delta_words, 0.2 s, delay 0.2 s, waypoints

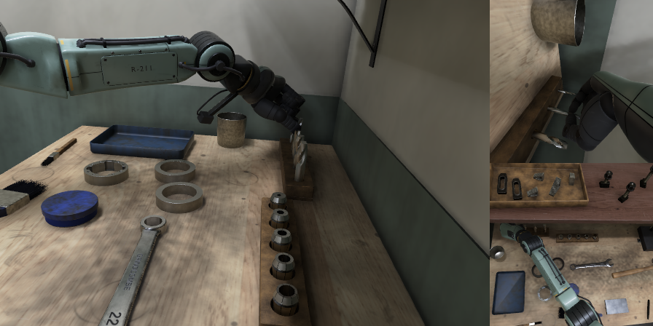R 135 219 743, 82 57 -10, 11 2 99, 0, tips 22 43 129, 25 66 131, 8 53 81, -13 51 72. Camera 294, 3 38 92, 100 -7 0

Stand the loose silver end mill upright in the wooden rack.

R left 8 down 6 near 4 tipaway 2 tipright 8 open 1t500502499i501497498m500500499r500500499
